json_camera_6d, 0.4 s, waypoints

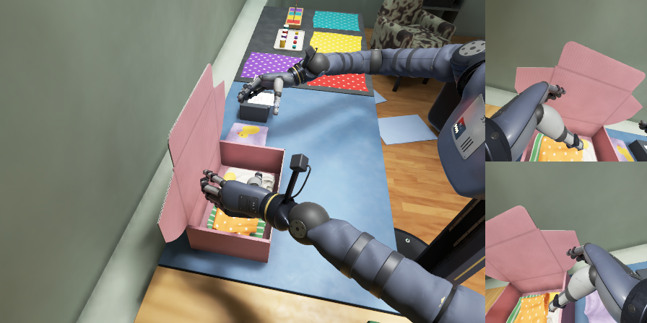R 46 -174 913, -45 88 -15, -88 -42 22, 96, tips 15 -12 123, 21 106 124, 4 106 125, -12 106 122, -28 103 103. L -22 32 678, -17 -31 94, 98 0 18, 96, tips 15 12 123, 21 -106 124, 4 -106 125, -12 -107 122, -27 -102 103. Base. Camera 1588, -1 -68 -73
{"right": {"position": [0.046, -0.174, 0.913], "rotation": [-0.135, -0.231, -0.963, -0.880, -0.418, 0.224], "gripper": 0.096, "thumb": [0.015, -0.012, 0.123], "index": [0.021, 0.106, 0.124], "middle": [0.004, 0.106, 0.125], "ring": [-0.012, 0.106, 0.122], "little": [-0.028, 0.103, 0.103]}, "left": {"position": [-0.022, 0.032, 0.678], "rotation": [0.056, -0.952, -0.301, 0.984, 0.002, 0.177], "gripper": 0.096, "thumb": [0.015, 0.012, 0.123], "index": [0.021, -0.106, 0.124], "middle": [0.004, -0.106, 0.125], "ring": [-0.012, -0.107, 0.122], "little": [-0.027, -0.102, 0.103]}, "base": [0.000, 0.000, 0.000]}

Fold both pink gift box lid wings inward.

{"right": {"position": [0.041, -0.188, 0.924], "rotation": [-0.146, -0.407, -0.902, -0.812, -0.470, 0.344], "gripper": 0.096, "thumb": [0.015, -0.012, 0.123], "index": [0.021, 0.105, 0.125], "middle": [0.004, 0.106, 0.125], "ring": [-0.012, 0.106, 0.122], "little": [-0.028, 0.105, 0.102]}, "left": {"position": [-0.025, 0.019, 0.678], "rotation": [-0.012, -0.890, -0.456, 0.970, -0.122, 0.212], "gripper": 0.096, "thumb": [0.015, 0.012, 0.123], "index": [0.021, -0.106, 0.124], "middle": [0.004, -0.106, 0.125], "ring": [-0.012, -0.107, 0.122], "little": [-0.028, -0.105, 0.102]}, "base": [0.000, 0.000, 0.001]}
